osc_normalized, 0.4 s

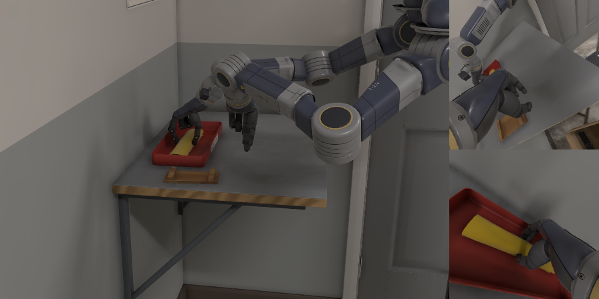R 718 -139 872, 0 0 -100, 100 -8 0, 35, tips 14 22 124, 24 71 126, 7 72 125, -10 41 61, -22 39 55. L 496 103 956, 0 0 -100, 4 100 0, 12, tips 15 -28 124, 15 -66 126, 6 -43 74, -10 -40 66, -21 -39 60. Base. Camera 309 1471 1417, 17 -93 -33, -98 -18 0

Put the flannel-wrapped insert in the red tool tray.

[0.002, 0.002, 0.007, 0.000, 0.000, 0.000, -0.04, 0.001, -0.012, 0.001, 0.001, 0.006, 0.001, 0.000, 0.004, 0.000, 0.001, 0.000, 0.016, 0.000, 0.001, 0.006, 0.000, 0.000, 0.000, 0.000, 0.000, 0.000, 0.75, 0.000, 0.000, 0.000, 0.000, 0.000, 0.000, 0.000, 0.000, 0.000, 0.000, 0.000, 0.000, 0.000, 0.000, 0.000, 0.000, 0.000, 0.000]
